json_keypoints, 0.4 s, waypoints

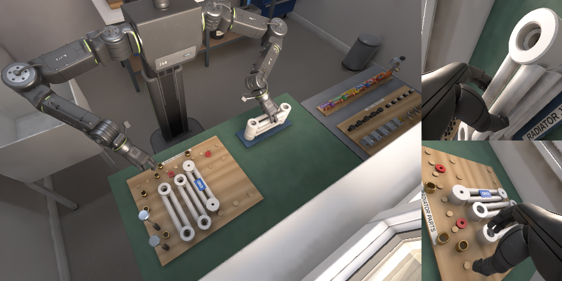R 424 -315 913, 0 0 -100, 83 55 0, 54, tips 13 6 105, 20 72 106, 5 72 106, -8 34 55, -18 33 50. L 488 284 886, 0 37 -93, -100 3 2, 46, tips 13 -11 105, 20 -68 105, 5 -70 105, -9 -35 47, -18 -35 43. Base. Camera 854 -307 1642, -45 31 -84, 54 84 2
{"right": {"points": [423.7, -314.9, 1032.9, 392.9, -335.7, 912.9, 454.7, -294.7, 912.9], "thumb": [12.6, 5.7, 104.7], "index": [20.2, 72.5, 105.8], "middle": [5.3, 72.4, 105.6], "ring": [-8.1, 34.2, 55.1], "little": [-18.3, 33.0, 50.0]}, "left": {"points": [488.2, 239.5, 997.6, 455.0, 285.3, 886.8, 520.8, 283.3, 885.7], "thumb": [12.5, -10.6, 104.6], "index": [20.1, -68.1, 105.2], "middle": [5.1, -70.1, 105.2], "ring": [-8.5, -35.1, 46.9], "little": [-18.1, -34.6, 42.6]}, "base": [0.0, 0.0, 0.000]}

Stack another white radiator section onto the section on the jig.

{"right": {"points": [444.3, -338.0, 1012.5, 413.8, -359.8, 892.5, 474.5, -316.6, 892.4], "thumb": [12.7, 5.8, 104.7], "index": [20.2, 72.7, 105.8], "middle": [5.3, 72.5, 105.6], "ring": [-8.2, 34.2, 54.4], "little": [-18.2, 33.0, 50.1]}, "left": {"points": [488.3, 238.0, 997.3, 453.0, 284.9, 887.1, 522.3, 282.7, 885.8], "thumb": [12.4, -8.5, 104.5], "index": [20.0, -69.3, 105.1], "middle": [5.2, -72.6, 105.4], "ring": [-8.6, -35.3, 46.6], "little": [-17.5, -33.9, 43.2]}, "base": [0.1, 0.0, 0.000]}
